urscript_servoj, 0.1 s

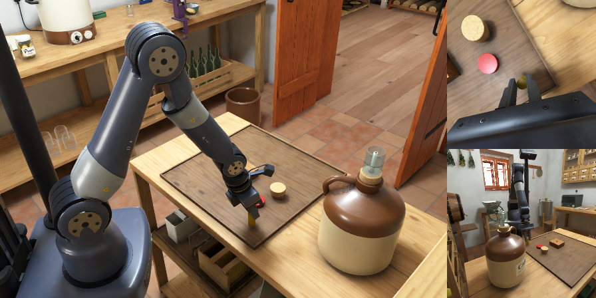R joints -20 40 109 2 13 -3, 459 150 64, 29 11 -95, 36 -93 0, 21. Torso joints 528. Base. Camera 322 -632 855, 6 81 -58, 99 -11 -4
servoj([-0.3551, 0.6999, 1.9085, 0.0369, 0.2187, -0.0464])
rq_move(206)
set_torso([0.528])
set_base([0.000, 0.000, 0.0000])

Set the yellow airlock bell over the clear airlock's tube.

servoj([-0.3472, 0.6124, 1.9006, 0.0252, 0.3067, -0.0337])
rq_move(214)
